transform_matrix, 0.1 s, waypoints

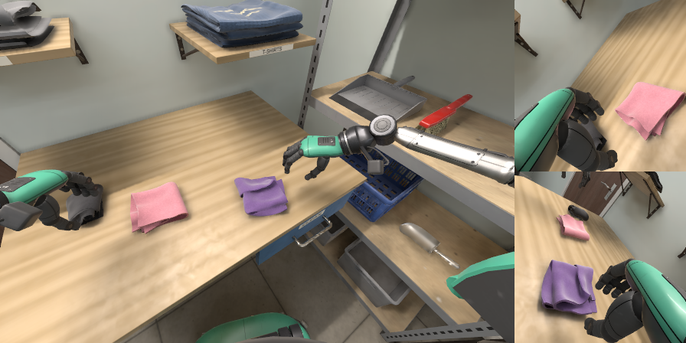R 459 -215 912, 11 27 -96, 40 87 29, 46, tips 15 16 124, 21 77 126, 4 78 125, -13 78 122, -27 80 109. L 408 281 964, 14 -2 -99, -98 16 -15, 57, tips 15 -11 124, 21 -83 125, 4 -82 125, -13 -83 122, -28 -86 110. Base. Head -12 42. Camera 125 -17 1319, 65 -16 -74, -21 -98 2
right matrix: -0.911 0.399 0.106 0.459 0.413 0.871 0.265 -0.215 0.013 0.286 -0.958 0.912; gripper: 0.046; thumb: 0.015 0.016 0.124; index: 0.021 0.077 0.126; middle: 0.004 0.078 0.125; ring: -0.013 0.078 0.122; little: -0.027 0.080 0.109
left matrix: -0.162 -0.976 0.145 0.408 -0.987 0.161 -0.024 0.281 0.000 -0.146 -0.989 0.964; gripper: 0.057; thumb: 0.015 -0.011 0.124; index: 0.021 -0.083 0.125; middle: 0.004 -0.082 0.125; ring: -0.013 -0.083 0.122; little: -0.028 -0.086 0.110
base: 0.000 0.000 0.000
head: -0.211 0.734

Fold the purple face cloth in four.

right matrix: -0.965 0.244 0.092 0.469 0.260 0.873 0.412 -0.202 0.020 0.422 -0.907 0.890; gripper: 0.047; thumb: 0.015 0.015 0.124; little: -0.027 0.081 0.109
left matrix: -0.162 -0.976 0.146 0.408 -0.987 0.160 -0.026 0.281 0.002 -0.148 -0.989 0.965; gripper: 0.056; index: 0.021 -0.082 0.125; middle: 0.004 -0.082 0.126; ring: -0.013 -0.082 0.122; little: -0.028 -0.085 0.110
base: -0.001 0.000 0.000
head: -0.212 0.734
